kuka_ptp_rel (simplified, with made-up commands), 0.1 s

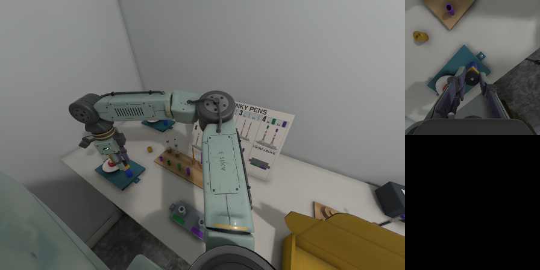R joints -23 111 -90 96 111 -87 164, 380 495 906, 0 1 -100, -72 -70 0, 27. Torso joints 604. Base. Camera 231 41 1343, 67 37 -64, 48 -88 0

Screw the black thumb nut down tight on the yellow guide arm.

PTP_REL {A1 -0.03, A2 -0.06, A3 0.01, A4 -0.06, A5 -0.01, A6 -0.07, A7 -0.29}
GRIP(42.5)
